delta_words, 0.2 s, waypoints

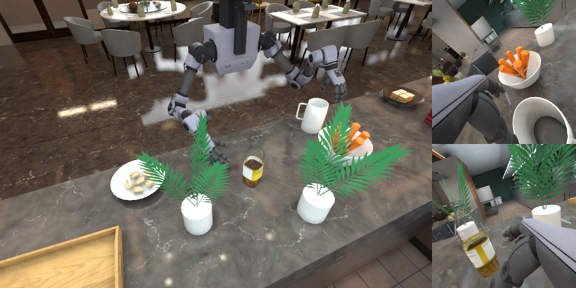R 30 746 769, 81 59 -6, -3 -8 -100, 96, tips 15 -12 123, 26 105 124, 5 106 125, -16 106 122, -40 102 103. L 619 649 1123, 0 100 0, -42 0 91, 96, tips 15 12 123, 26 -105 124, 5 -106 125, -16 -106 122, -40 -102 103. Base. Camera 883, -2 66 75, 100 2 0

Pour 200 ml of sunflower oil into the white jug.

R right 17 down 5 near 24 cw 2 tipright 16t500500500 L up 1t500500500 B500500500
